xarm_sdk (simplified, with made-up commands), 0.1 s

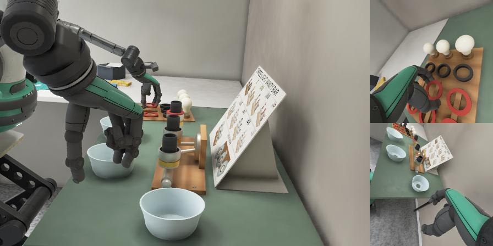R 424 -441 232, 1 -1 -100, 59 81 -1, 62, tips 14 8 124, 23 85 125, 6 85 126, -10 40 66, -22 39 60. L 393 594 41, 0 0 -100, -57 -82 0, 49, tips 15 -14 124, 24 -77 125, 6 -77 125, -9 -41 62, -21 -39 56. Base. Camera 534 -945 457, 0 95 -30, 100 2 6
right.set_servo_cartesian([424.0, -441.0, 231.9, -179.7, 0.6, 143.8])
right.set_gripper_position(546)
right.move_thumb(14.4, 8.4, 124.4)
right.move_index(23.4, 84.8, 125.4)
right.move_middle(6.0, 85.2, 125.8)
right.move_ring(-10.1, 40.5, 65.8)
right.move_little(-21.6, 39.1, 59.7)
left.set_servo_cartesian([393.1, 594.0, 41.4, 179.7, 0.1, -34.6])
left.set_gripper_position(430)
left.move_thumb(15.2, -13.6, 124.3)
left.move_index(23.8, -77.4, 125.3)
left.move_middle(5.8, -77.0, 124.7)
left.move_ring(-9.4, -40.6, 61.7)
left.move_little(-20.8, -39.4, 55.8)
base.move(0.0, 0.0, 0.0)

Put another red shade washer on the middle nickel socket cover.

right.set_servo_cartesian([423.8, -441.4, 231.8, -179.7, 0.6, 143.8])
right.set_gripper_position(547)
right.move_thumb(14.5, 8.5, 124.4)
right.move_index(23.4, 85.0, 125.3)
right.move_middle(6.0, 85.4, 125.8)
right.move_ring(-10.2, 40.8, 65.2)
right.move_little(-20.6, 39.4, 59.9)
left.set_servo_cartesian([399.7, 567.9, 84.4, 179.7, 0.1, -34.1])
left.set_gripper_position(301)
left.move_thumb(16.3, -35.5, 120.3)
left.move_index(22.7, -64.8, 123.2)
left.move_middle(5.8, -66.0, 122.7)
left.move_ring(-10.4, -40.6, 58.7)
left.move_little(-20.8, -39.4, 53.8)
base.move(-0.1, -0.2, 0.0)
